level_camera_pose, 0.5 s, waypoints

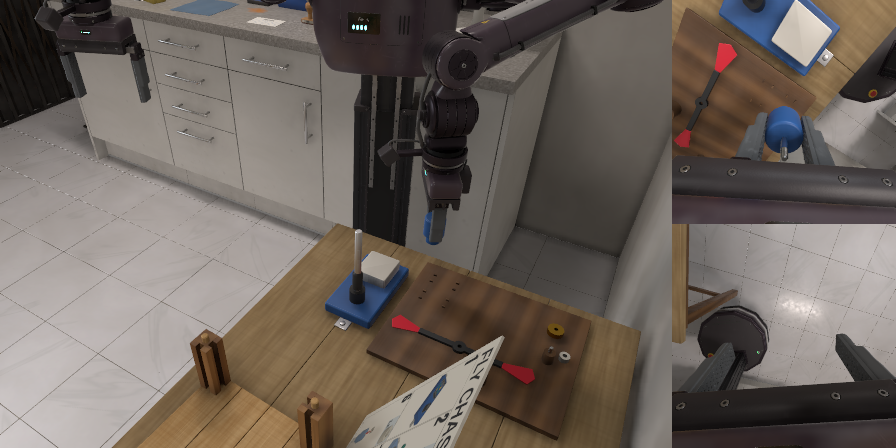R -385 354 855, 0 100 0, -98 0 18, 110. L 163 537 709, 0 100 0, 3 0 100, 35. Base. Camera 1480, 0 60 80, 100 1 0
R404589464500600500402500518110 L541634427500600500503500600035 B500500500

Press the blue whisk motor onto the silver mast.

R403589464500600500402500518110 L516614419500600500503500600025
